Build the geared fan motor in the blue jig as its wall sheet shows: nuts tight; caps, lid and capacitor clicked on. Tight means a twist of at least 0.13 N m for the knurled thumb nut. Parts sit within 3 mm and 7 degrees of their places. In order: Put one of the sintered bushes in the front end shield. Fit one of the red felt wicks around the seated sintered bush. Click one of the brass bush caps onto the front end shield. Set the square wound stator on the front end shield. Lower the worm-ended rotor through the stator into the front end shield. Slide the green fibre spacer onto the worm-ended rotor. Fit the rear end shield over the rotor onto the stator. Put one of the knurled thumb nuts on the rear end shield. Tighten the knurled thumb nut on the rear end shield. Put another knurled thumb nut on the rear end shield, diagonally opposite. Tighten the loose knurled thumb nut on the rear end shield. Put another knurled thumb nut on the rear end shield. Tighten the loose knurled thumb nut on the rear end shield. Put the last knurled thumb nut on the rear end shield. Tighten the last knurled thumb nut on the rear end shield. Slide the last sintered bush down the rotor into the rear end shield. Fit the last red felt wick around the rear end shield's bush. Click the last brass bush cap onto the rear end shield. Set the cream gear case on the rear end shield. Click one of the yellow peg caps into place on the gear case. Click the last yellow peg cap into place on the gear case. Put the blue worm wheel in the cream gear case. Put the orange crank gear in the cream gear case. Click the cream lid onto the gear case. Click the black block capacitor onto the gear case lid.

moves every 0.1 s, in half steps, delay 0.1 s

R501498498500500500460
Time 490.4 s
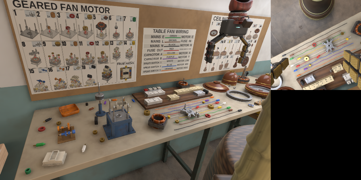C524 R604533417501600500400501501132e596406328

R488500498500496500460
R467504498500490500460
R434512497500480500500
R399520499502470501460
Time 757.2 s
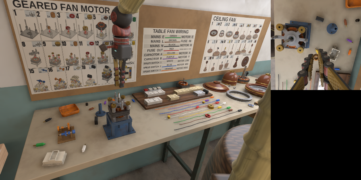C524 R486558409498600504444496583012e547428347

R501472401495490496500
R501492427494492498500
R500502456
R502504482496498499500
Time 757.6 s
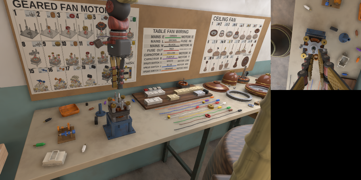C524 R486553392500600501439499579012e550421336

R502500492
hold
hold
hold
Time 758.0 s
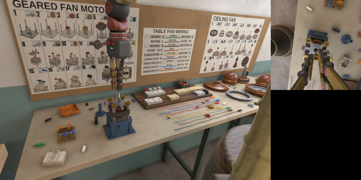C524 R486554391501600500439501579012e550421336

hold
R503504497500502500500
R505512497500506500500
R505514497500514500500
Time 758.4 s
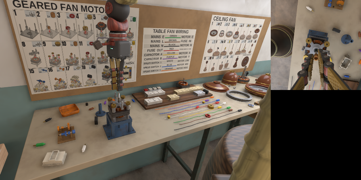C524 R486555391501600500439501580012e550421336

R503512497500522500500
R501512496502526501500
R501516498502524501500
R501524498500514500500
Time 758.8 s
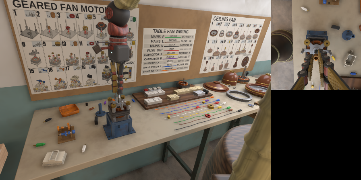C524 R486559391501600500452500588012e548423337

R503532499500506500500
R503536499500508500500
R501530498502514501500
R501518496502526501500
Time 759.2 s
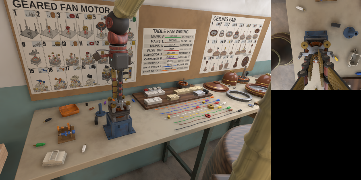C524 R486566391501600500459501591012e546426339

R501508496500536500500
R503504497500532500500
R503502499500522500500
hold
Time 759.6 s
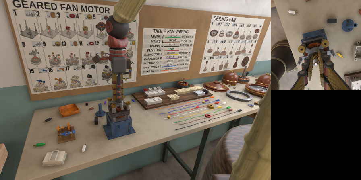C524 R486569391501600500480500598012e544427340

R501498496500504500500
hold
hold
R503498499500500500510
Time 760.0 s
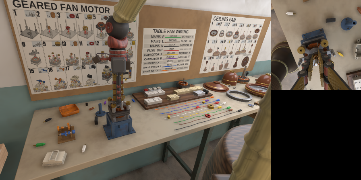C524 R486569391501600500483500599012e544428340

hold
hold
hold
hold
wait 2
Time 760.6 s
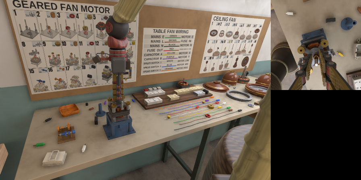C524 R486569391501600500483500599022e544428340

hold
R503484499
R503468497
R503444499
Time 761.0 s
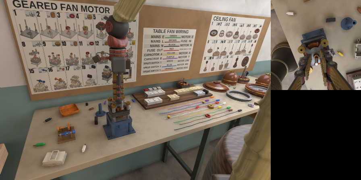C524 R486567391501600500483500599022e545427340

R507430498500500500520
R526434504500498500500
R551454510500496500500
R581490522500496500500
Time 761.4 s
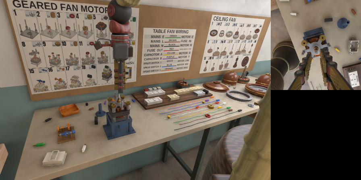C524 R489555391501600500482500598022e550421336

R606520528500494500500
R620540531498494499500
R622542531500492500500
R622544531501492498500
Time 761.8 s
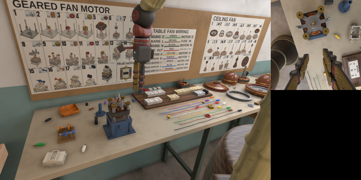C524 R511560398500600499478501598041e559419337

R622544531503492499500
R624544532503494499500
R624544532503494499500
R624544532501492498500
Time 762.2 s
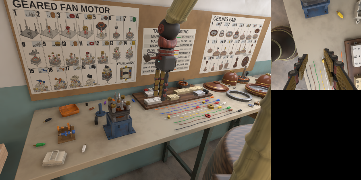C524 R536570405500600499473500596042e568420343

R622544531501492498500
R622544533503494499500
R622544533503494499500
R624544532503492497500
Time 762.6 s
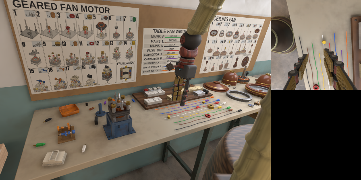C524 R562580412499600499468500595042e577424351

R624544532503492497500
R622544533501492498500
R622544533501494498500
R616546531503494497500
